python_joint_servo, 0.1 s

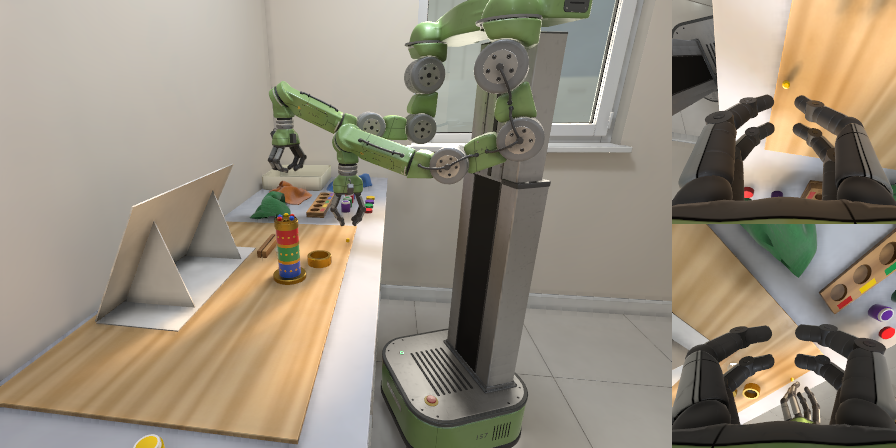R joints 10 3 78 35 69 -158 -149, 544 -279 1000, 0 0 -100, -88 -47 0, 22, tips 18 -19 130, 18 19 130, -18 19 130, -18 -19 131. L joints -41 -21 74 53 130 134 -21, 385 -64 875, 0 0 -100, 98 -20 0, 22, tips 18 19 147, 18 -19 147, -18 -19 146, -18 19 146. Torso joints 720. Base. Camera 674 992 1260, -22 -91 -34, -97 24 -2
right.servo_j([0.173, 0.052, 1.366, 0.615, 1.207, -2.762, -2.595])
right.gripper.move(0.022)
right.move_thumb(0.018, -0.019, 0.130)
right.move_index(0.018, 0.019, 0.130)
right.move_middle(-0.018, 0.019, 0.130)
right.move_ring(-0.018, -0.019, 0.131)
left.servo_j([-0.711, -0.366, 1.289, 0.931, 2.268, 2.345, -0.360])
left.gripper.move(0.022)
left.move_thumb(0.018, 0.019, 0.147)
left.move_index(0.018, -0.019, 0.147)
left.move_middle(-0.018, -0.019, 0.146)
left.move_ring(-0.018, 0.019, 0.146)
torso.move(0.720)
base.move(0.000, 0.000, 0.000)

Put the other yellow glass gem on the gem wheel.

right.move_thumb(0.018, -0.019, 0.131)
right.move_middle(-0.018, 0.019, 0.131)
left.servo_j([-0.708, -0.365, 1.278, 0.934, 2.275, 2.336, -0.355])
left.move_thumb(0.019, 0.019, 0.147)
